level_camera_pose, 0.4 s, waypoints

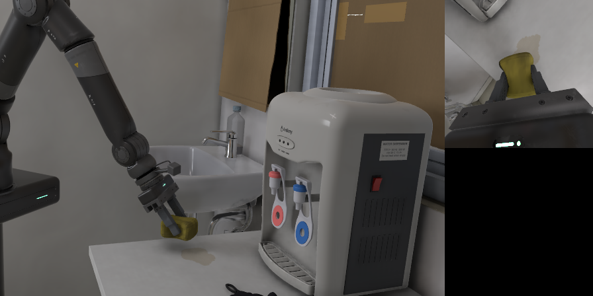R -78 431 1138, 58 81 -8, -29 12 -95, 46. Camera 1245, 1 20 98, 100 -7 0
R481608534558581492471512405046

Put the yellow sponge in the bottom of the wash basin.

R488589546558581493471512405043
